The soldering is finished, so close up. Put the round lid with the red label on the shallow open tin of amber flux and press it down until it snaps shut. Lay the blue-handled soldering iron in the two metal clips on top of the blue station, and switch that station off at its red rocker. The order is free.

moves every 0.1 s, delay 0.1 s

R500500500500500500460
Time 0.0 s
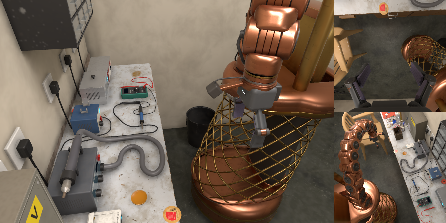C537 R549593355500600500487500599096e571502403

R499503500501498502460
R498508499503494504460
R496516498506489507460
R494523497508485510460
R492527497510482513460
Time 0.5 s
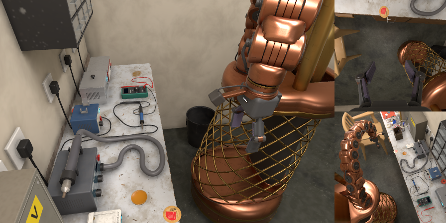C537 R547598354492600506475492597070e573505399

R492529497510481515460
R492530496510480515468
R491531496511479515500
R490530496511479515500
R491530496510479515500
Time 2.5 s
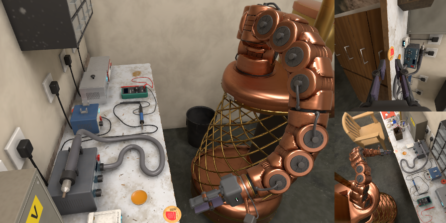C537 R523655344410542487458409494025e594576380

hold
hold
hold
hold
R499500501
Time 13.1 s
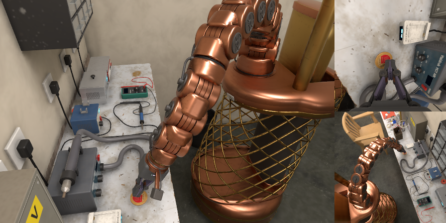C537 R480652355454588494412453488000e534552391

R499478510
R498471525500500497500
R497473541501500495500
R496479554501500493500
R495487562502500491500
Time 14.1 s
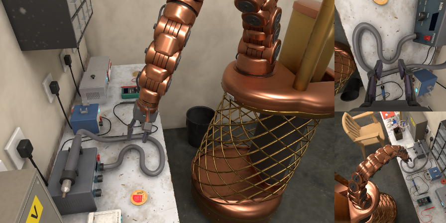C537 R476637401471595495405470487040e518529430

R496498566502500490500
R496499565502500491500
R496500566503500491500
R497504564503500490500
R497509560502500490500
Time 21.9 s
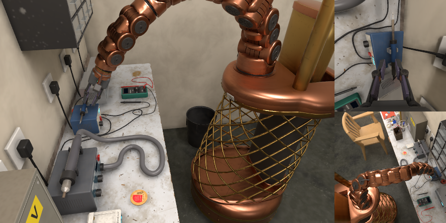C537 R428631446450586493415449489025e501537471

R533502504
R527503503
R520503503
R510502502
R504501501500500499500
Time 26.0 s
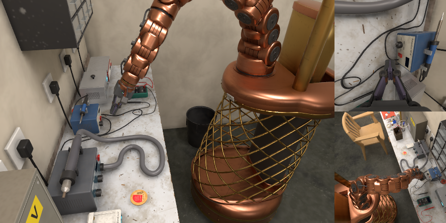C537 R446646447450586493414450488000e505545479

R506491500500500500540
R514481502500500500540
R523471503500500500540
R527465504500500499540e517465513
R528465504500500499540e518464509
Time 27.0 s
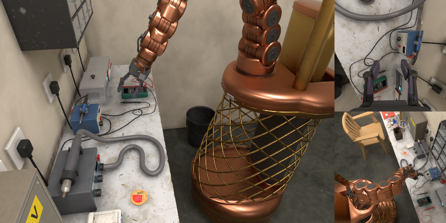C537 R463623450450586493415449488059e518528490

R500501500500500499533
hold
hold
hold
hold
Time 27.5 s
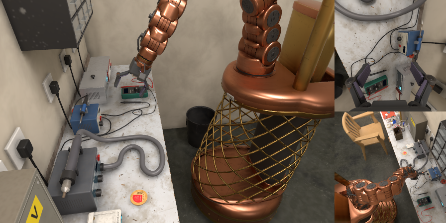C537 R463623450451587493414450488096e518527490

hold
hold
hold
hold
hold
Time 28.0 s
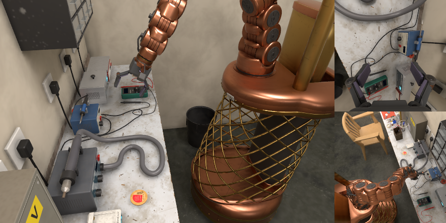C537 R463623450451587493414450488096e518527490

hold
hold
hold
hold
hold
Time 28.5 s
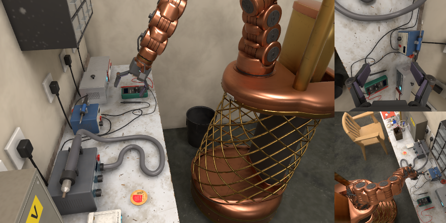C537 R463623450451587493414450488096e518527490

done
